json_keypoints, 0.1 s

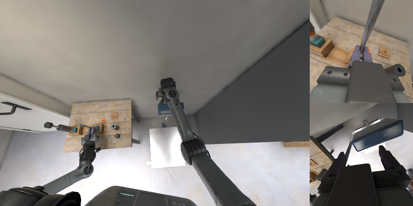R 552 -11 204, 0 0 -100, 0 -100 0, 94. L 267 486 130, 80 41 -44, 46 -89 -1, 11. Base. Camera 215 9 966, 36 5 -93, 15 -99 0
{"right": {"points": [552.2, -11.3, 323.5, 552.3, 45.8, 203.6, 552.3, -68.2, 203.5]}, "left": {"points": [171.0, 435.9, 182.2, 273.9, 471.6, 129.3, 259.6, 499.5, 129.7]}, "base": [0.0, 0.0, 0.000]}

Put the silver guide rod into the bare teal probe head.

{"right": {"points": [552.0, -12.5, 323.8, 552.0, 44.4, 203.7, 552.0, -69.6, 203.8]}, "left": {"points": [171.1, 434.9, 181.2, 277.9, 463.0, 128.3, 255.9, 506.1, 128.8]}, "base": [0.0, 0.2, 0.000]}
